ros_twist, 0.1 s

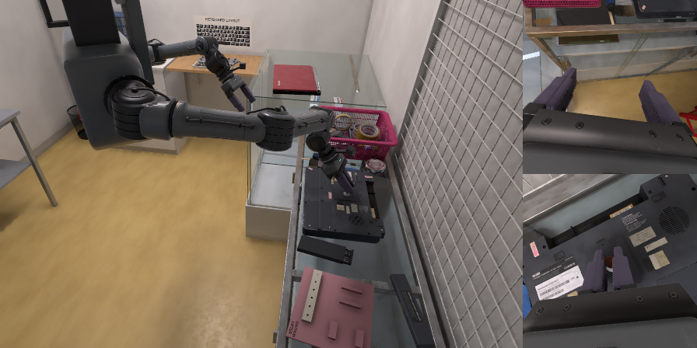R 677 -354 1025, 41 -50 -77, -77 -63 0, 14. L 507 160 1152, 43 -51 -74, -77 -64 0, 94. Base. Camera -7 -1024 1758, 36 71 -60, 90 -43 2

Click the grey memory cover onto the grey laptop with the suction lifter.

right_twist: {linear: {x: -0.002, y: 0.001, z: -0.011}, angular: {x: 0.00, y: 0.00, z: 0.00}}
right_gripper: {position: 0.000}
left_twist: {linear: {x: 0.000, y: 0.000, z: 0.000}, angular: {x: 0.00, y: 0.00, z: 0.00}}
left_gripper: {position: 0.094}
cmd_vel: {linear: {x: 0.000, y: 0.000}, angular: {z: 0.00}}
